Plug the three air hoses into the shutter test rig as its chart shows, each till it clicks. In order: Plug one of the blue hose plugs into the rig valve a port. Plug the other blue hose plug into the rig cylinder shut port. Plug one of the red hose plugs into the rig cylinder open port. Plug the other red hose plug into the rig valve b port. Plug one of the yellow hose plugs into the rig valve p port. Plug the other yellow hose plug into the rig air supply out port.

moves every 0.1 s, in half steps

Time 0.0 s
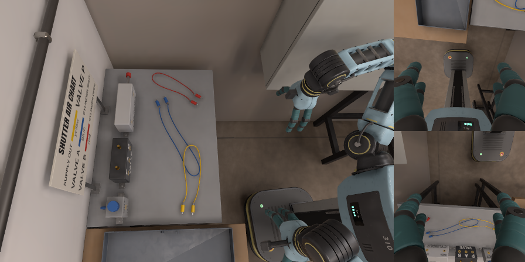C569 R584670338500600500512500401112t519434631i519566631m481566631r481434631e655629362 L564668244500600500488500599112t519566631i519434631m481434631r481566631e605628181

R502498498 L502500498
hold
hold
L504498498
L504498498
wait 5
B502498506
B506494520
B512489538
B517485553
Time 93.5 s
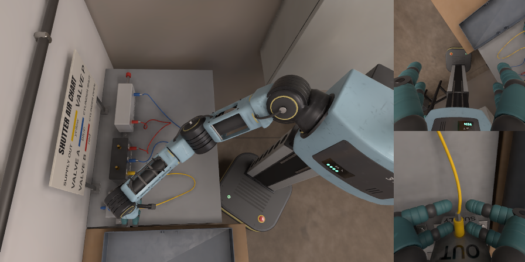C569 R455740265502600499497500400020t519482609i519517609m481517609r481482609e512671316 L560621221500600500417500555112t519566631i519434631m481434631r481566631e636580211

R512478502t500497501i500503501m500504501r500497501
R516458504t500501500m500503500r500499500
R526440504m500500499r500501500
R540430506m500499500
R570432510500496500500m500498500
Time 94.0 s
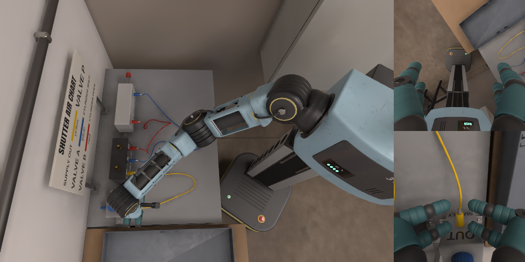C569 R460729266501600499497499400021t519481609i519519610m481520609r481481609e513673321 L561620221500600500417500555112t519566631i519434631m481434631r481566631e636580211

R596440513502494500500t500494500i500506500m500504500r500494500
R614458517502492500500t500484508i500517509m500516509r500483509
R618474517502492500500t500482511i500518511m500518511r500481511
R606486515500492500500i500514509r500486509
R588492513
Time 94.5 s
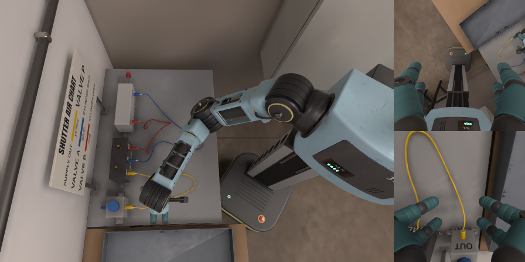C569 R483722269499600499503499400057t519463620i519536620m481536619r481464620e520677335 L561620221500600500417500555112t519566631i519434631m481434631r481566631e636580211

R558496510500496498500i500503501
hold
Rm500501500
hold
hold
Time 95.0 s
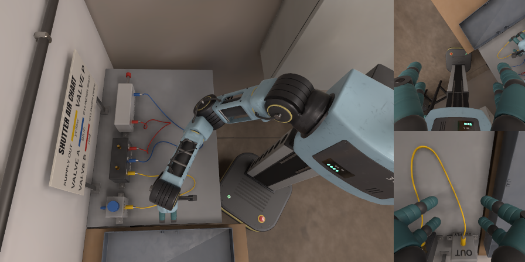C569 R488722270500600499504499400059t519462620i519538620m481538620r481462620e522679338 L561620221500600500417500555112t519566631i519434631m481434631r481566631e636580211

hold
hold
hold
hold
R502498500
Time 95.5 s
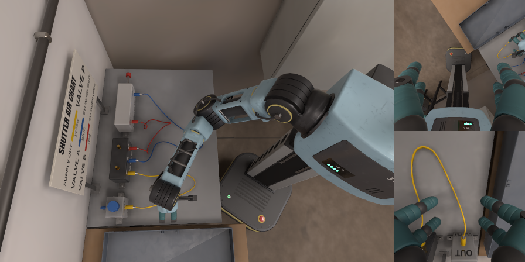C569 R488722270500600499504499400060t519462620i519538620m481538620r481462620e522679338 L561620221500600500417500555112t519566631i519434631m481434631r481566631e636580211

hold
hold
hold
hold
hold
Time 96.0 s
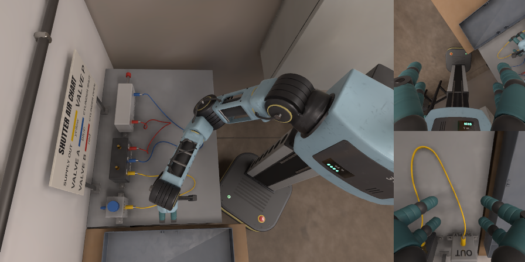C569 R488722270500600499504499400060t519462620i519538620m481538620r481462620e522679338 L561620221500600500417500555112t519566631i519434631m481434631r481566631e636580211

done
